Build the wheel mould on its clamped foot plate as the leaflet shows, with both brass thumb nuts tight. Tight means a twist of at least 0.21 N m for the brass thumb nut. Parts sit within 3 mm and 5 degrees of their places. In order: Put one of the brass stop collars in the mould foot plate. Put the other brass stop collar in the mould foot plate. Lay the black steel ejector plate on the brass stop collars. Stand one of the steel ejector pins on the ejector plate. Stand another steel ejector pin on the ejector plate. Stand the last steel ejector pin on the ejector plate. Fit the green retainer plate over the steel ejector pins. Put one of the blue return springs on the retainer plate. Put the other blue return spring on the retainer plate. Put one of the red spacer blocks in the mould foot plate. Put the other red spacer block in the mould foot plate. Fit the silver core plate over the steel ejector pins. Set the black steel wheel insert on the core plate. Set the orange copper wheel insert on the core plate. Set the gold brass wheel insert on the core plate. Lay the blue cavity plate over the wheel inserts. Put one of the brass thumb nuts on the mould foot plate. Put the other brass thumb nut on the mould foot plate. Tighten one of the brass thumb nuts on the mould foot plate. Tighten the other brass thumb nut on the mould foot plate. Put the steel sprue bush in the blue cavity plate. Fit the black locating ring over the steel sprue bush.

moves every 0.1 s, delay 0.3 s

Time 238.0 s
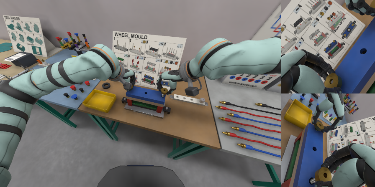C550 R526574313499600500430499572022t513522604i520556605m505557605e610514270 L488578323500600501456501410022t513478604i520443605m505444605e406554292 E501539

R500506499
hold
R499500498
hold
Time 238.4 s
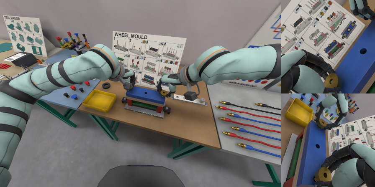C550 R526578313498600501430498572022t513522604i520556605m505557605e611516271 L488578323500600501456501410022t513478604i520443605m505444605e406554292 E501539

hold
L500498499
hold
hold
hold
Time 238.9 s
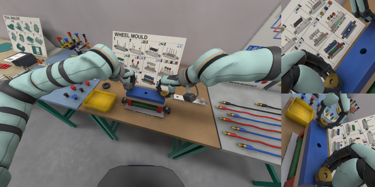C550 R526578313498600501430498572022t513522604i520556605m505557605e611516271 L488578323500600501456501410022t513478604i520443605m505444605e406554292 E501539

Rt501511498m500493498 Lt501489497i499507498m500505498
Rt501505499i500497499m500497499 L500499498t500495499i499503499m500502499
Rt500499500i500501500m500501500 Lt500501500i500499500m500499500
Lt500501500i500499500m500499500
Rt500498500i500502500m500502500 Lt500502500i500498500m500498500
R500499499t500498500i500502500m500502500 Lt500502500i500498500m500498500
Rt500496500i500504500m500504500 Lt501505500i500496500m500495500
R500499499 Lt500504500
Rm500502500
hold
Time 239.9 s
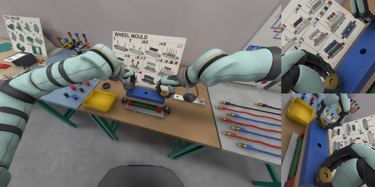C550 R526578313498600501430498572027t512520604i520559605m505560605e611516271 L488578323500600501456501410028t513481604i520441605m505441605e406554292 E501539

hold
R500498499499500499500
R499498500499499498500 L500499500499499500500
R499498500499489498500 L500499500499487500500
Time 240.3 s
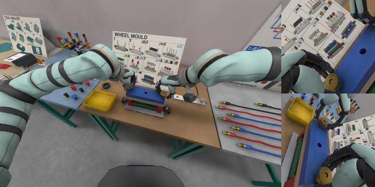C550 R526578313498600501430498572033t512517604i520562605m505563605e611517271 L488578323500600501456501410034t513484604i520438605m505437605e406554292 E501539

R500499499500475499500 L500499499500473500500
R501499499500468500500 L501499498500466500500
R501498499500467501500t501502500i500499500m500498500 L501498499500464500500t500498500i500502500m500502500
R500498499500467501500t501505500i500495500m500495500 L500498499501463500500t500494500i500505500m500505500
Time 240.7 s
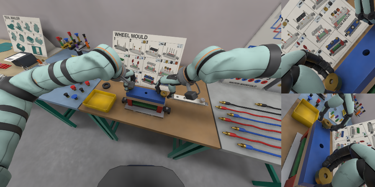C550 R526578313501600499422501562033t512517604i520562605m505563605e611517272 L488578323500600500469500405035t513484604i520438605m505437605e408552293 E501539

R499499499500468500500m500495500 L499498499501464500500
R499499499500477500500t500504500i500495500m500495500 L499497499500474500500i500505500m500505500
R499499499500490500500i500500499m500499500 L499497499500489500500i500501500m500501500
R499499499501514500500t500506498i500498499m500497498 L500498498500515500500t501493498i500502499m500502499e488523501
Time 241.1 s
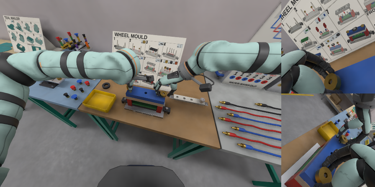C550 R526578313501600500401501511026t513520604i520559605m505559605e611525275 L488579323500600500530500405027t513481604i520441605m505441605e420532297 E501539

R499499499500539499500t500511497i499496499m500495498 L500499498500540500500t501490498i499503499m500503499
R499498499500550499500t501511497i499495499m500494498 L498499499500550500500i499505499m500505498
R499498498500551500500t501511497i499494499m499493498 L498499499500551499500t501491498i499506499m500506498
R499498498500551500500 L499499500500552499500t500490497e475551485
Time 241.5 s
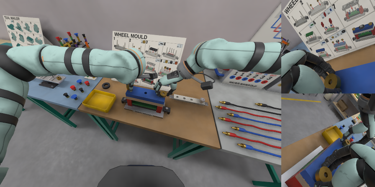C550 R526578313501600499405501530023t513522604i520558605m506558605e611522274 L488578323499600500512500401024t513478604i520442605m505442605e416538297 E501539

R500498499501553500500 L499499500501553500500i499507498
R500498499501555500500m500493498 L499499499501554499500t499488497i499508498m500507498
R500498499500555500500e450468517 L500499499501555499500e502528495
R500498499500555499500 L500499500501555499500
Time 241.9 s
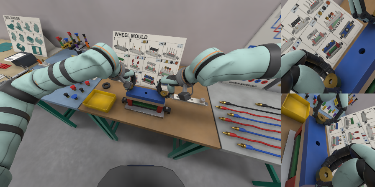C550 R526578313501600498445502584022t513523604i520557605m505558605e608514272 L488578323499600499446499416023t514478604i520443605m505443605e407555293 E501539

R500498499500555498500 L499499500500554500500e519510507
R500498499500555498500 L500499499500554500500
R501498498500555499500m500494498 L500499499500554500500
R500498498500542499500t500505499i500498499m500497499 L500499499500541500500t500494499i500503499m500503499
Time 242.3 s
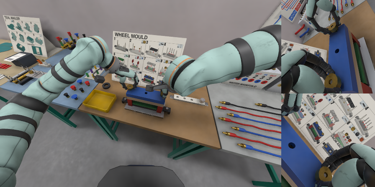C550 R526579313499600499525501597022t513523604i520557605m505558605e589501278 L488579323500600500401500483022t513478604i520443605m504443605e407566290 E501539

R500498498500520499500t499500500i500501500m500501500 L501499499500521500500t501500500i500499500m500501500
R501498498500506500500t500499500m500501500 Lt501501500m500499500
R501498498500500500500t500498500i500502500m500502500 Lt500502500i500498500m500498500
R501499498500484500500t500498500i500502500m500502500 L500499499501484501500t500502500i500498500m500497500
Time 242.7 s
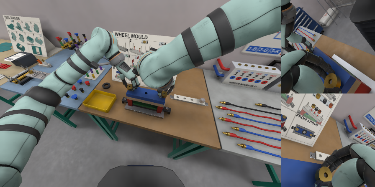C550 R526578313499600500581501559023t513522604i520557605m505558605e564491278 L488578323501600499413501549023t513478604i520443605m504443605e417564295 E501539

R500499498500462500500t500498500i500503500m500503500 L500499499500462501500t500503500i500496500m500496500e480513489
R500498498500450500500t500498500 L501498498500449500500i500497500
R501498499500446501500t500498500 L501498499501446499500e475505487
R501499499501445501500t500498500m500501500 L501498499501446499500t500502500m501499500
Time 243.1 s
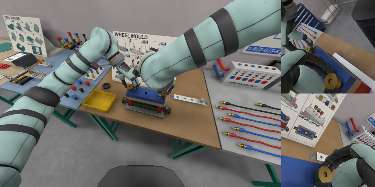C550 R526579313500600499571501571028t513520604i520560605m505560605e566491278 L488579323499600500407500536028t513481604i520440605m504440605e417564295 E501539

R502499499501446501500 L501498499500446499500e487488496
R502499500500446501500i500501500 L500498499500447499500
R501499500500445501500t500499500e541528484 L500498498500447499500
R501498499500446501500 L500498498500447500500
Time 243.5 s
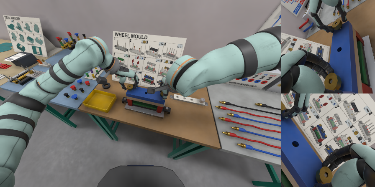C550 R526578313501600499497501600032t513518604i520561605m505562605e591502278 L488579324499600500411499455033t513483604i520438605m505438605e406565290 E501539

R500498500500449501500e520526496 L501498499500449500500
R500498501500450502500t500504501i500496501m500495500 L501498499500450499500t500495500i500505500m500505500
R500498501500448502500 L500498500500448500500
R499498500500455502500i500495500m500495500 L500497500500455501500m500505500
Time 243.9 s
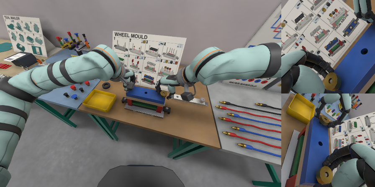C550 R526578313502600499425502566033t513517604i520562605m505562605e608514272 L488579323500600500471500404033t513484604i520438605m505438605e407552293 E501539

R499498498500474502500t500501499i499499499m500499499 L500497499500475501500t500499500i500501500m500501500
R499498498500502501500t500504499i499497499m500498499 L500498498500501500500t501494499i500501500m500502499e500506501
R498499498500531499500t500509497i499495499m500496498 L499498497499530500500t501489497i500504499m500504498e476540499
R498498499500547499500t501512497i499494499m500494498 L498499498499547500500t501487497i499505499m500506498
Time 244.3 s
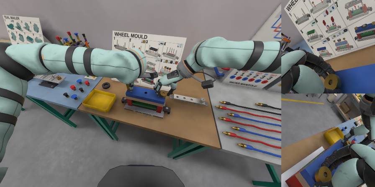C550 R526578313501600500400501504026t513520605i520558606m505558606e610525275 L488578323500600501537501407026t512481605i520442605m505442605e421531297 E501539

R499498498500551500500 L498499499500551500500m500507497
R500498498500551501500t501512497i499494498m499493498 L499499499501551500500i499507498m500508497
R499498499500552501500 L499499499500552500500t499489497e479546485
R499498499500554500500t501511497 L499499500500554500500m500507498
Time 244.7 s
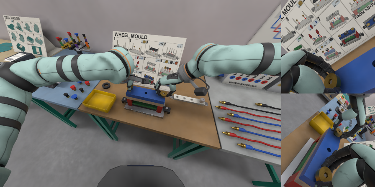C550 R526579313502600499413502550023t513523604i520557605m506558605e611520273 L488578323500600499490499400023t513478604i520442605m505442605e414543296 E501539

R500498499501555499500m500493498 L499499500500555499500
R500498499501555499500 L499499499500555499500e507521499
R500498499500555499500 L500499499499555499500
R500498499500555498500 L500499499499554500500e524504511
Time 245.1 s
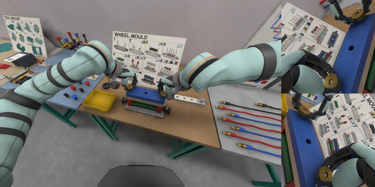C550 R526579313499600499486501599022t513523604i520557605m505558605e598506277 L488579323499600500415499447023t514478604i520443605m505443605e405564290 E501539

R501498499500555498500 L500498499500555500500
R501498498500548499500t500507498i500496499m500496499 L501498499500549499500t499493498i499505499m500505498
R500498498500529499500t500502500i500499500m500499500 L501498499499529500500t500499500i500501500m500502500
R501498498500511499500t499500500i500501500m500501500e484496498 L501498499500511501500t501501500i500499500m500499500
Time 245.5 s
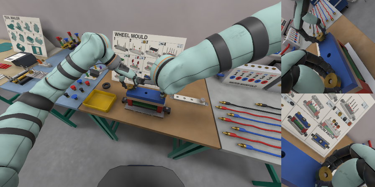C550 R526579313499600499564501576022t514522604i520557605m505557605e571493279 L488579323500600500404500527023t513477604i520442605m505442605e414566294 E501539

Rt500499500i500502500m500502500 Lt500502500i500499500m500499500
R500498498500499500500t500499500i500503500m500502500 L501499498500499500500t500502500i500498500m500498500
Rt500498500i500503500m500503500 Lt500503500i500498500m500498500
Ri499502500 Li500498500m500497500
